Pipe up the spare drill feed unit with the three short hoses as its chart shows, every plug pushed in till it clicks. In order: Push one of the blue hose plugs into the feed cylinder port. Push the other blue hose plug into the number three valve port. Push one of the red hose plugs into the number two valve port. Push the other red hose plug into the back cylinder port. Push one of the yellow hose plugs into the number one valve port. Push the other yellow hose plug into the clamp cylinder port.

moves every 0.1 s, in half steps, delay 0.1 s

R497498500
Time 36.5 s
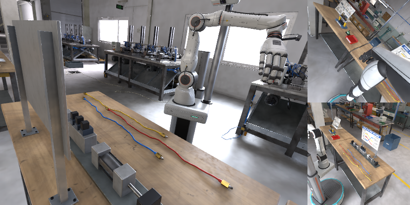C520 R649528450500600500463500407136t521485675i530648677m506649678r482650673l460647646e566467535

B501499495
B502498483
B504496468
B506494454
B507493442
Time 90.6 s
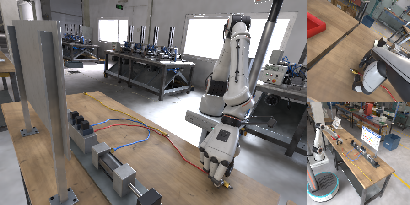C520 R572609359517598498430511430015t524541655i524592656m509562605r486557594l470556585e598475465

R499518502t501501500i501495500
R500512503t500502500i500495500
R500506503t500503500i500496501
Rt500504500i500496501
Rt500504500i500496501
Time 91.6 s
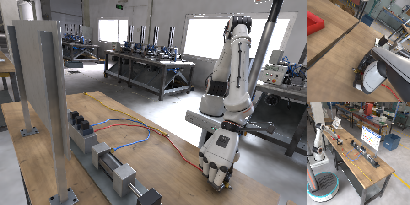C520 R572613358517598497429510431004t524547654i526582656m509562604r486557593l470556584e598477461

Rm500500495r500500496l501501496
Ri501493497m500500496r500500496l501501496
Rm500500496r500500496
Rt501508497m500500496r500501496l500501497
Rm500500496r499501496l500501497
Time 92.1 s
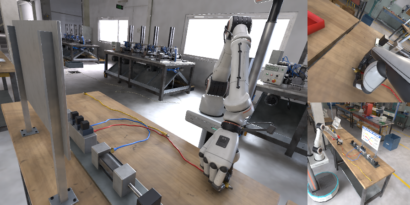C520 R572613358517598497429510431002t524549654i526581655m509562596r486557586l470557578e598477461

Rm500500496r499501496l500501497
R499500504m500500496r499501497l500501497
R496490505
R492476504500502500500m500501497r500502498l500501498
R488460503500508500500
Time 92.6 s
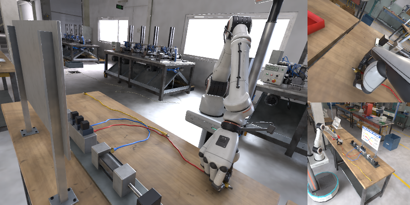C520 R572613358517598497429511431002t524549654i526581655m509562591r486558581l469559574e598476462

R485452504499516502500i501492497m500502499r500502499
R482444504499526502500
R476440505499536502500r499502499
R466440505499542502500
R457448508499542504500
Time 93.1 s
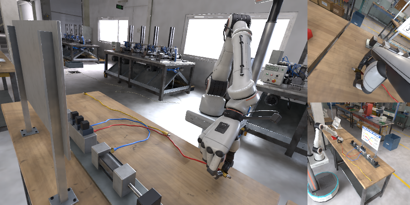C520 R566598359515598492414509449002t524550654i526580656m509564589r486561580l469559572e600473469

R445458511499544504500
R436472513500544503500
R432486512502544504500
R430494511501544506500
R429498512501544506500
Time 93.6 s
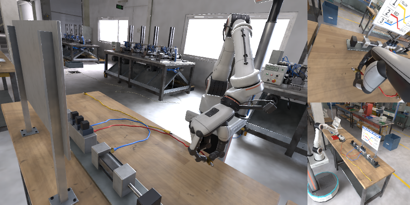C520 R552590361509599487402507484002t524550654i526581656m509564589r485561579l469560572e599474468

R429500515501544506500
R429502515502544504500
R431502514500544503500
R430500511501544506500
R430500511501544506500
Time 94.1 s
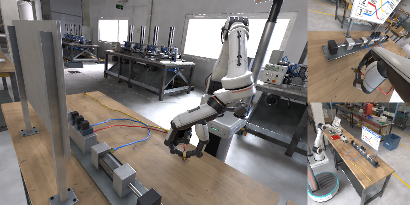C520 R532590364501599485403505525002t524550654i526581656m509564589r485561579l469560572e593479459

R430502511502544504500
R430508511502544504500t501508497i501492496
R435514507502540504500
R443522500502538504500
R455532494502530504500
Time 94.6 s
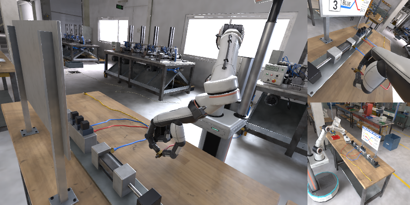C520 R513592366493599487421502561002t524550654i526581656m509564589r485561579l469560572e584489447

R467540488502518501500
R475540484500508500500
R477532483499502502500
R482518484
R485506487
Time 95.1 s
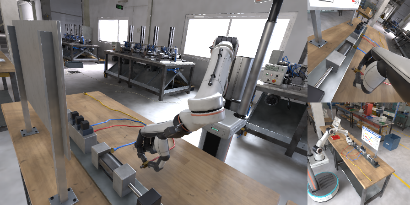C520 R504603363490599491432500574002t524550654i526581656m509564589r485561579l469560572e577502436

R490500493t501506498i501493497
Rt501504499i501495498
Rt501503499i501496498
Rm500499501
hold
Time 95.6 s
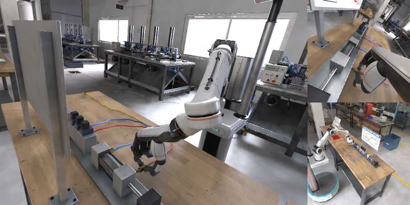C520 R502604360489599490432500573002t525549655i526580656m509564589r485561579l469560572e576504434

Rr500500501
hold
R502498501
hold
hold
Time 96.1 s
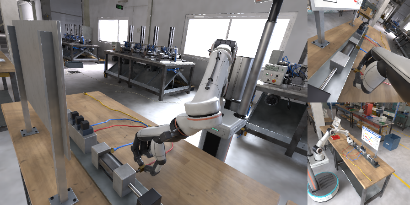C520 R502604360489599490432500573001t525549655i526580656m509563590r486561580l469559572e576504434

hold
hold
R496494495
R491492486
R487494483499498502500
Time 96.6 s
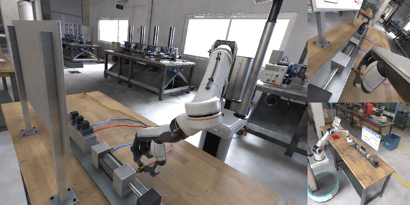C520 R501603358489599490432500573001t525549655i526580656m509563590r486561580l469559572e576506433

R488496486
R490496490t500504499
R490496493l501499501
R492498497
R494498498
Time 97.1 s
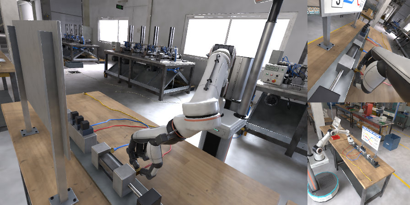C520 R498603355489599490431500573001t525550655i526580656m509563590r486561581l469559573e575509431

R495496496
R495496496
R496498499
hold
hold
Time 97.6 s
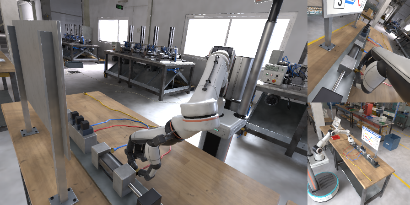C520 R497603354489599490431500573001t524550655i526580656m509563590r486561581l469559573e574511431

Rt501505498i501494498r500500499
Ri501494497l500501499
Rt501508497i501491496
R500498500t502515493i503486492m500500501r500500501l501500501
R498498499498502499500t503518491i504483490
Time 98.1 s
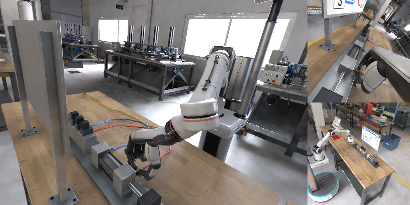C520 R497603354489599489431500573001t524550655i526580657m509563590r486561580l469559573e574511431

R495498496t502516493i503484491m500500499r500500499l501500500
R495498494500502500500t502517491i499481488
R494494491t503519490i496480486r500501498
R495498494500502500500t506521488i502478485
R490500493i503478486m500501500
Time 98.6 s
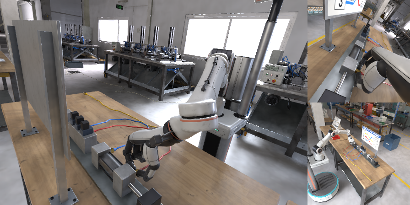C520 R496602353489599489433500575000t522551655i527580657m509563589r486561580l469559573e573514429

R489500492497502500500t507522488
R489498492
R490500493500502500500
hold
Rt506522488i503479487
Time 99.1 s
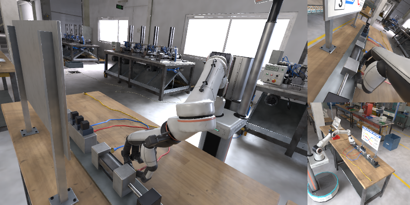C520 R495603352489599489435501576000t521551655i527580657m509564589r486561580l469559572e572517428

hold
hold
R499498502
R504500508
hold
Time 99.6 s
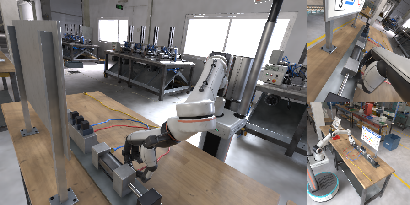C520 R494603352488599489435501576000t520551655i526580657m509564589r486561580l469559572e572517428

hold
hold
R502500504t503511495i502489494
R500500503t499500500i500499500
R500498503t500499500i500501500
Rt500498500i500502500
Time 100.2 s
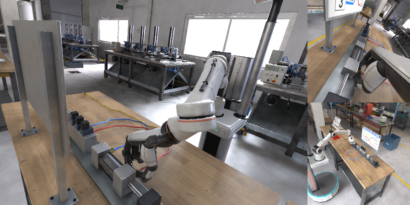C520 R494602352488599489435501576001t520550655i526581657m509564589r486561580l469559572e572516428

R500498503t501498500i500502500
R500496503t500497500i499503500
Rt502492500i499510500m500498506r500497504l501498503
Rt502488500i499513499m500497510r500496505l501496505
Rt502491500m500498511r500497509l501498507
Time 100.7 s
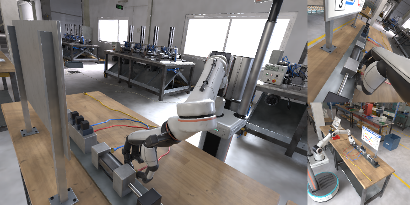C520 R495602352489599489435501576014t522542655i525591657m509562595r486558583l470557575e572516428

Rt501496500i499504500m500500508r500499507l500499505
Rt501500500m500501506r500500506
R499494504r500500503l500500502
R502478507r500500503l501500502
R508458513500498500500l501500502
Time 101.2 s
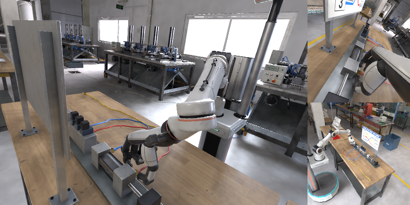C520 R495601352488599489435501576020t524538655i524596657m509562605r486557592l469556582e572515429

R514442525500490500500r500500502l500500503
R519438539500480497500l500500502
R521452553500470497500
R521470560500464497500
R523482567501460498500
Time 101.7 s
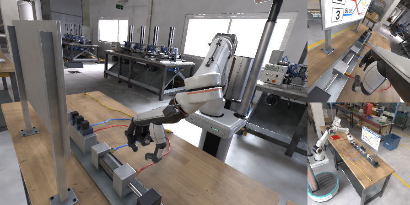C520 R500588362492599486420502560020t524538655i524596657m509562605r486557594l469556584e579493444

R526490576501456498500
R529498583500454497500
R528502587500452497500
R528502587501452496500
R528502587501452496500
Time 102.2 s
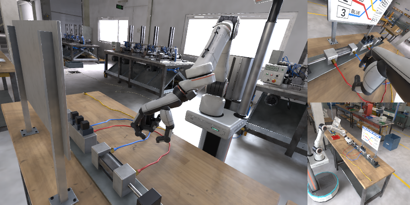C520 R507588381500599484403503524020t524538655i524596657m509562605r486557594l469556584e586477465

R529502586501450496500
R529502583501450496500
R525502578501454496500
R522500565501464498500
R519500556501468498500
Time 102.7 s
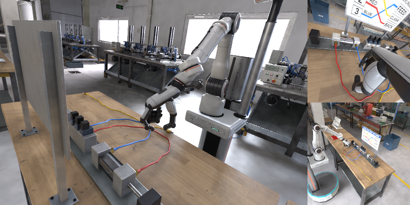C520 R514588402509599487403506478020t524538655i524596657m509562605r486557594l469556584e596469488

R517502547501472496500
R515502543501474496500
R515500541502474497500
R513500539501476498500
R513500539501476498500
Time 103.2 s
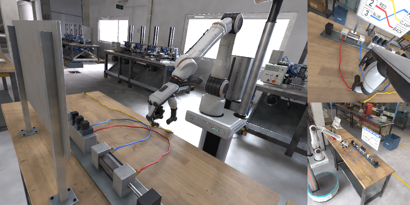C520 R519589415513599491411507454020t524538655i524596657m509562605r486557594l469556584e603467498

R515502541502476497500
R515500541500474497500
R515502543500472497500
R515500543501472498500
R517506547502470497500
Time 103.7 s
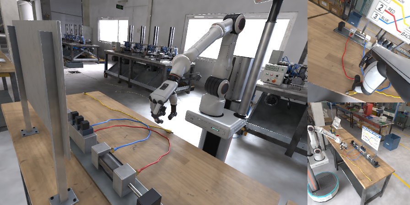C520 R523589428515599495427508432020t524538655i524596657m509562605r486557594l469556584e609467502

R521514553502466497500
R520520554501462498500
R516532546501462498500
R513546537502466497500
R507554520502478497500
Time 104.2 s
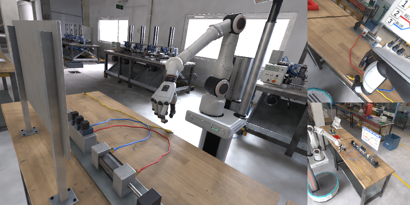C520 R528595440516599501450509414020t524538655i524596657m509562605r486557594l469556584e608467501

R505552511501488498500
R502542504
R502528501
R500514500
hold
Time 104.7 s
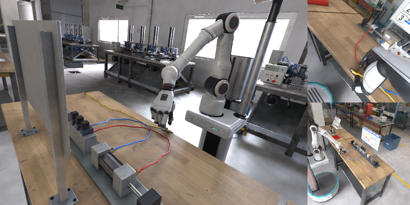C520 R529606442517598503457510410020t524538655i524596657m509562605r486557594l469556584e597468497

hold
R503508500502508501500t500501500i500498500
R504520498502514501500t501505500i501494500
R505524496500512500500
R501520498500508500500i501494500
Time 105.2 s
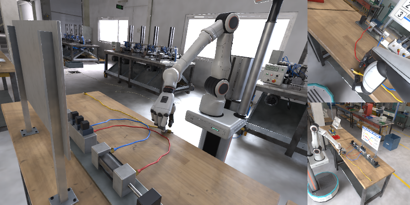C520 R529609441517598503451511413015t524541655i524592657m509562605r486557594l469556584e597468496

R502516501i500494500
R502512501t500501500i501494500
R502506501t500502500i501494500
Rt500504500i501495500
Rt500504500i500495500
